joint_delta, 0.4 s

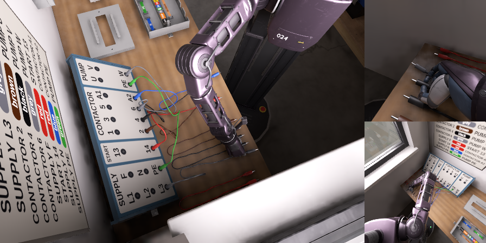R joints 88 23 -142 91 -23 8 155, 428 -13 1, -47 26 -85, 75 62 -22, 2, tips 15 29 90, 16 49 91, 5 37 55, -8 34 50, -17 33 46. Torso joints 744. Base. Camera 750 -201 958, -33 -7 -94, -32 95 4

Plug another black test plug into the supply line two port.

R498500500498500502500498t504524483i506477481m500501498r500501498l500500498 B500500500
